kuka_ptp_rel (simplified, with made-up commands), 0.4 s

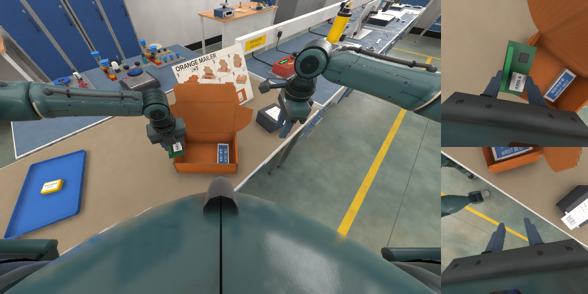R joints 86 46 -83 105 88 -94 -30, 450 -194 1014, 0 0 -100, 100 -2 0, 40. L joints 93 41 -110 109 75 -71 90, 456 172 922, 17 5 -98, 32 -95 1, 47. Torso joints 441. Base. Head 0 52. Camera 105 0 1362, 62 0 -79, 0 -100 0

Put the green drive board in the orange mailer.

R: PTP_REL {A1 0.16, A2 -0.04, A3 0.08, A4 0.01, A5 0.15, A6 -0.18, A7 0.05}
L: PTP_REL {A1 -1.62, A2 -12.56, A3 1.14, A4 -7.63, A5 1.41, A6 2.48, A7 -11.14}
L: GRIP(43.5)
SET_torso({t1 -1.5})
